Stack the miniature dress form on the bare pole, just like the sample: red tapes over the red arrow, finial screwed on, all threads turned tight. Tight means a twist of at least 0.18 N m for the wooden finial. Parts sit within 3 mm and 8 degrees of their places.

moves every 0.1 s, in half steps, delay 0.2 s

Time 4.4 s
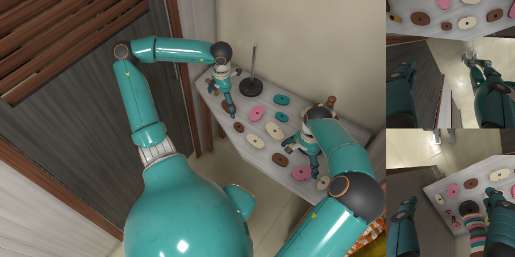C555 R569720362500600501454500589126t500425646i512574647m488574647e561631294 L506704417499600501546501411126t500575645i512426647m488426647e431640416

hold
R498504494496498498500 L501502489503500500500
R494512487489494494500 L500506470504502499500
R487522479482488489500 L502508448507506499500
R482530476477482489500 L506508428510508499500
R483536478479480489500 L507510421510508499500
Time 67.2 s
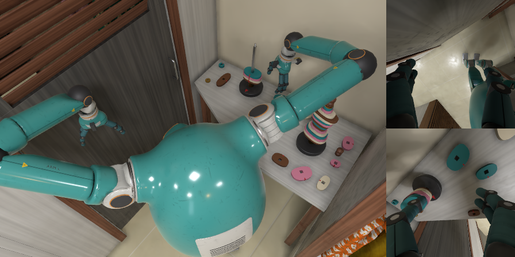C555 R571740469488599504539509408095t500444645i512556647m488555647e608656403 L392707387490599503596509526126t500575645i512426647m488426647e368626320

R545516460478426482500
R547520463475426484500
R553526469471426488500
R555530475468428491500
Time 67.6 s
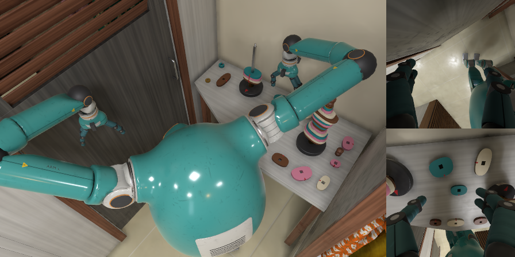C555 R581743459506599489581488443095t500443645i512556647m488555647e608657404 L392707387490599503596509526126t500575645i512426647m488426647e368626320

R556534479463430495500
R559538482460430498500
R560542484460432501500
R563548484459436505500e490530533
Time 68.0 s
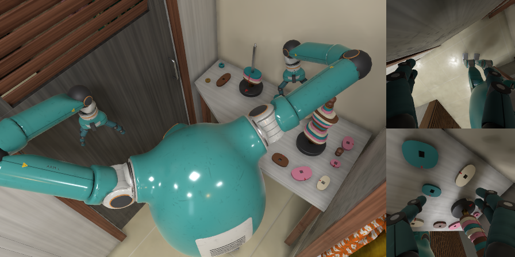C555 R593750454523593472597475497095t500443645i512556647m488555647e606662410 L392707387490599503596508526126t500575645i512426647m488426647e368627320

R557550486463446506500 Le503496500
R544548490467456505500
R529536493477470504500
R513532494484482503500
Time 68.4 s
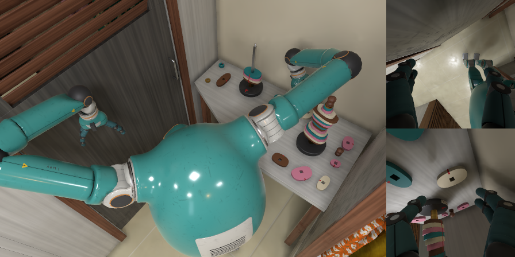C555 R606760451535584459588484544095t500443645i512556647m488555647e604669416 L392707387490599503596509527126t500575645i512426647m488426647e368626320

R506514500
R501506501499498501500
hold
hold
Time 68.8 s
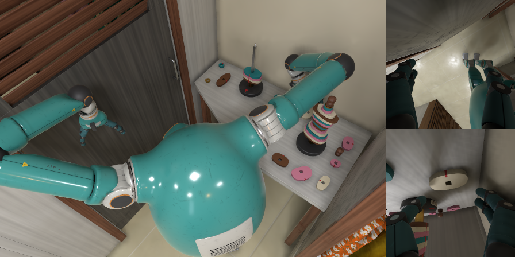C555 R609765450539581455583491555095t500443645i512555647m488555647e603673418 L392707387490599503596509526126t500575645i512426647m488426647e368626320

R500500500
hold
R500502500t500499500i500501500
R499512499500498500500
R499524499
R499532499
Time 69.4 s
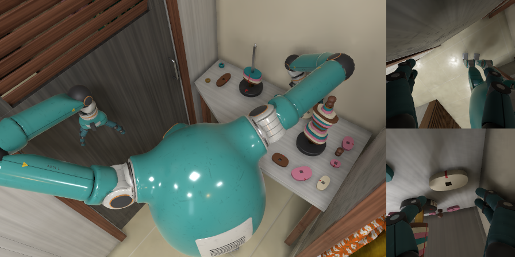C555 R609765450539581455583491556095t500443645i512556647m488555647e603673419 L392707387490599503596508526126t500575645i512426647m488426647e368626320

R500530500t500505500i500496500m500496500
R500524500t500513500i500489500m500488500
R500516500i500489500
R500510500t500501500i500499500m500499500
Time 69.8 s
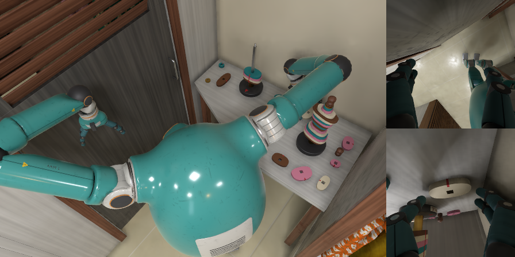C555 R609772450539581456582491556092t500445645i512554647m488554647e602677420 L392707387490599503596509526126t500575645i512426647m488426647e368626320

R500506500t500507500i500495500m500496500
Rt500517499i500486500m500489500
Rt500523498i500480499m500482499
hold
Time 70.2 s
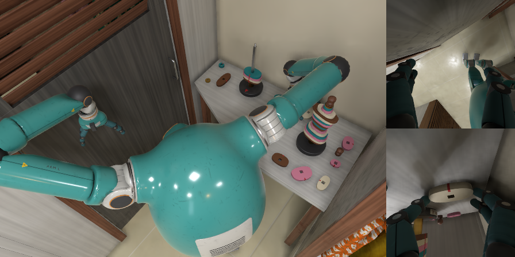C555 R609773449539581455582492556078t500452645i512549647m488546647e602677421 L392707387490599503596508526126t500575645i512426647m488426647e368626320

R501502501t500525496i500474497m500486497
R501488501501496499500t500520497i500479498m500495499
R497466503501492499500t500513499i500482499m500502500
R488440505503486500500t500507500i500484500m500508502
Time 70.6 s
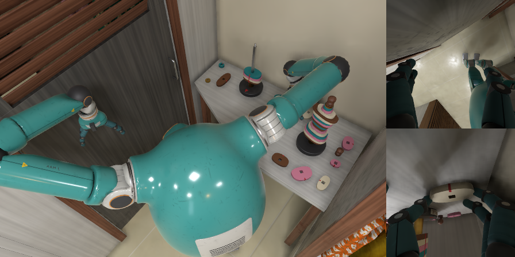C555 R609773449539581455582492556065t500457645i512550647m488528645e602677420 L392707387490599503596508526126t500575645i512426647m488426647e368626320

R480422507501478501500t500505500i500486500m500509501
R464414513501468501500t500504500i500488500m500507501
R451414523501462501500t500503500i500489500m500506500
R443418532500458503500t500503500i500490500
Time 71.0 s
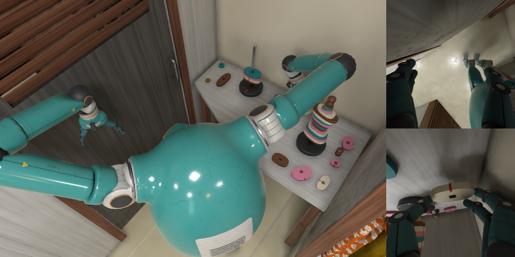C555 R606759451544581462574491567069t500456646i512550646m488534646e604668416 L392707387490599503596509526126t500575645i512426647m488426647e368626320

R443422538500454503500t500503500m500503500
R442426543501452501500t500506500i500487500m500499500
R441426548501450501500t500510499i500485500m500496500
R441428548500448500500t500513499i500484500m500494500
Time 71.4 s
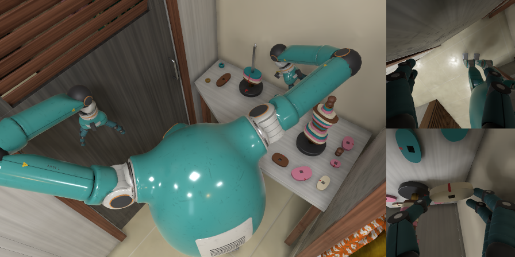C555 R594742458553583480548491587073t500454646i512549646m488539646e604664415 L392707387490599503596509526126t500575645i512426647m488426647e368626320

R443428548501446499500
R446426545501446499500t500511499i500486500m500499500
R447424542501448499500t500507500i500488500m500502500e488482511
R447422539500450497500t500505500i500489500m500504500e488482511
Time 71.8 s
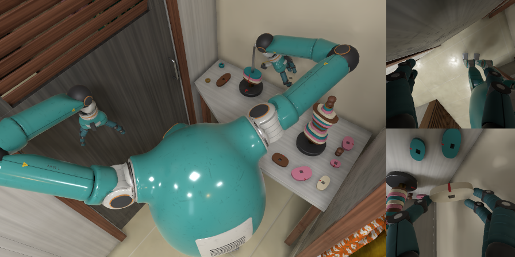C555 R581726469557582502511489599069t500455646i512549647m488534646e601661417 L392707387490599503596509526126t500575645i512426647m488426647e368626320

R447420539500448497500t500504500i500490500m500504500e488484511
R447420539500450497500t500504500i500491500m500504500e490486509
R445422541500452497500t500506500i500489500m500501500e482484516
R442428546501456499500t500509499i500486499m500498500e477488523
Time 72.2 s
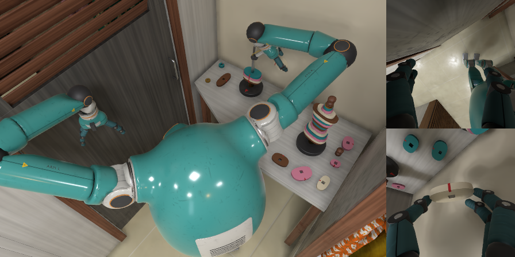C555 R570708478553581524473489596072t500454646i512549647m488537646e599658420 L392707387490599503596509526126t500575645i512426647m488426647e368627320

R436440552500458497500t500512499i500484499m500496500
R430460560500462497500m500496500
R430472563503468497500t500511500i500486500m500498500
R451490544501480499500t500508500i500488500m500501500
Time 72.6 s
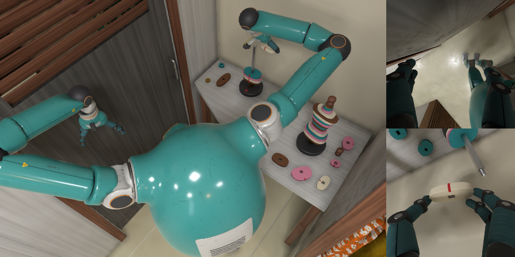C555 R556694488544580540443490582071t500455646i512549647m488536646e592656426 L392707387490599503596509526126t500575645i512426647m488426647e368626320

R476500521501490499500t500506500i500490500m500503500
R493502507501496499500t500504500i500490500m500504500
hold
Rt500507500i500488500m500501500
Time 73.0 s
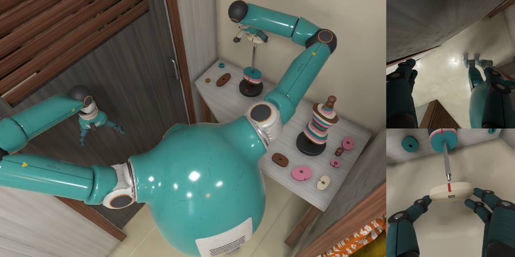C555 R547692496540579546433490574071t500454646i512549647m488536646e588657431 L392707387490599503596509526126t500575645i512426647m488426647e368626320

R500502500t500510499i500486500m500497500
Rt500513498i500484499m500495499
hold
Rt500511499i500486499m500498500
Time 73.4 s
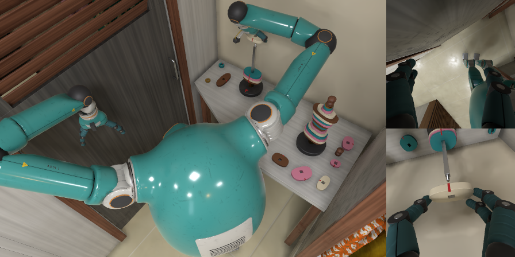C555 R547692496540579547433490573071t500455646i512549647m488536646e588657431 L392707387490599503596508526126t500575645i512426647m488426647e368626320

Rt500507500i500487500m500502501
R500502500t500504500i500489500m500504501
R501510499t500503500i500490500m500505500
R503520497499500499500i500491500m500504500
R504528499
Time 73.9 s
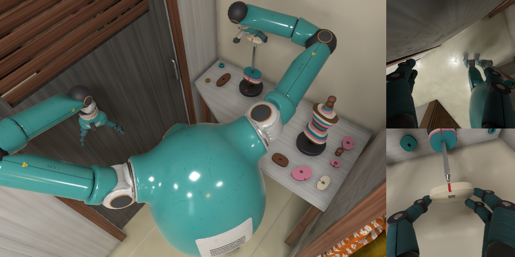C555 R547693496540579547433490573072t500454645i512549647m488537646e588657431 L392707387490599503596508526126t500575645i512426647m488426647e368626320

R503532500t500507500i500488500m500499500
R501530499t500510500i500486500m500496500
R500522500t500512500i500485500m500495500
R500518500
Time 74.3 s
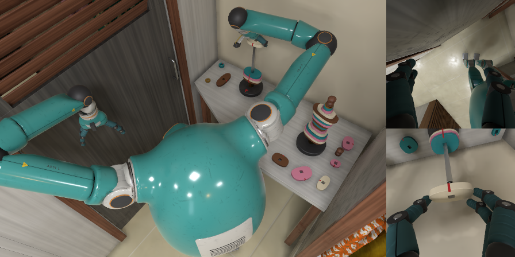C555 R547699496540579546433491573072t500454645i512549647m488538646e589659431 L392707387490599503596509526126t500575645i512426647m488426647e368626320

R500518500t500509500i500487500m500499500
R499520499t500507500i500488500m500502500
R499520499t500505500i500489500m500503500
R500528500t500504500i500490500m500503500
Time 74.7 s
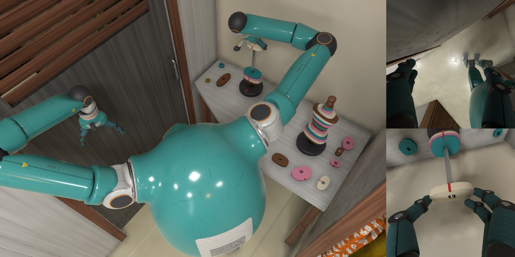C555 R548703496540579546433491574070t500455646i512549647m488535646e589660431 L392707387490599503596508526126t500575645i512426647m488426647e368626320

R500540500t500506499
R500560500t500509499i500486500m500499500
R500578500t500511499i500484499m500497500
R500594500
